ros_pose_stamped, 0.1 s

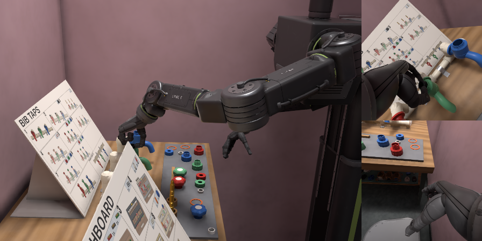R 207 -198 -25, -3 54 -84, 84 -44 -31, 81, tips 13 -10 103, 18 89 104, 3 90 105, -11 90 102, -24 88 86. L 600 40 112, 0 0 -100, -94 34 0, 8, tips 14 -24 91, 15 -51 92, 6 -37 54, -8 -36 48, -18 -35 44. Camera 573 1100 570, -11 -94 -33, -99 10 3
right_pose: {position: {x: 0.2071, y: -0.1978, z: -0.0246}, orientation: {x: -0.841, y: -0.462, z: -0.123, w: 0.253}}
right_gripper: {position: 0.0806}
right_thumb: {thumb_x: 0.0126, thumb_y: -0.0104, thumb_z: 0.1033}
right_index: {index_x: 0.0177, index_y: 0.0890, index_z: 0.1043}
right_middle: {middle_x: 0.0033, middle_y: 0.0896, middle_z: 0.1053}
right_ring: {ring_x: -0.0105, ring_y: 0.0899, ring_z: 0.1022}
right_little: {little_x: -0.0237, little_y: 0.0878, little_z: 0.0858}
left_pose: {position: {x: 0.6004, y: 0.0400, z: 0.1119}, orientation: {x: 0.573, y: -0.820, z: 0.001, w: 0.000}}
left_gripper: {position: 0.0076}
left_thumb: {thumb_x: 0.0141, thumb_y: -0.0242, thumb_z: 0.0907}
left_index: {index_x: 0.0149, index_y: -0.0515, index_z: 0.0917}
left_middle: {middle_x: 0.0056, middle_y: -0.0374, middle_z: 0.0543}
left_ring: {ring_x: -0.0083, ring_y: -0.0356, ring_z: 0.0481}
left_little: {little_x: -0.0180, little_y: -0.0348, little_z: 0.0437}

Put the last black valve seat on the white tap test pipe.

right_pose: {position: {x: 0.2072, y: -0.1978, z: -0.0246}, orientation: {x: -0.841, y: -0.462, z: -0.123, w: 0.253}}
left_pose: {position: {x: 0.6004, y: 0.0395, z: 0.1117}, orientation: {x: 0.573, y: -0.820, z: 0.001, w: 0.000}}
left_gripper: {position: 0.0000}
left_thumb: {thumb_x: 0.0141, thumb_y: -0.0262, thumb_z: 0.0897}
left_index: {index_x: 0.0149, index_y: -0.0485, index_z: 0.0907}
left_middle: {middle_x: 0.0056, middle_y: -0.0376, middle_z: 0.0549}
left_ring: {ring_x: -0.0083, ring_y: -0.0359, ring_z: 0.0484}
left_little: {little_x: -0.0177, little_y: -0.0348, little_z: 0.0438}
